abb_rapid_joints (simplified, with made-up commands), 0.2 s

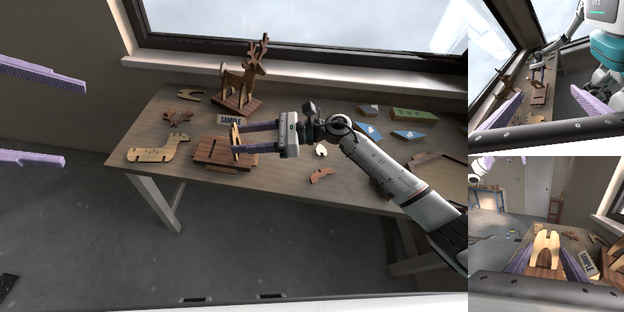R joints 34 33 -39 84 -71 54 -70, 537 -31 83, 20 93 -30, 98 -21 -1, 69. L joints 20 64 11 108 125 -90 115, 395 255 290, 15 -86 -49, -96 -2 -27, 128. Torso joints 289. Base. Head -2 52. Camera 145 -3 501, 62 -2 -79, -4 -100 0
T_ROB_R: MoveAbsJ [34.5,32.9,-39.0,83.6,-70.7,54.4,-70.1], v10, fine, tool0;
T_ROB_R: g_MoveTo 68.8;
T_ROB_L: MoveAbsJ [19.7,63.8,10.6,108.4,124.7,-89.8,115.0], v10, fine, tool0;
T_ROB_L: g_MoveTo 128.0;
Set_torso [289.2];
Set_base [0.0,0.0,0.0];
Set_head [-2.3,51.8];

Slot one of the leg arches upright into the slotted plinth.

T_ROB_R: MoveAbsJ [34.7,32.5,-38.9,82.7,-70.4,55.0,-71.4], v20, fine, tool0;
T_ROB_R: g_MoveTo 55.9;
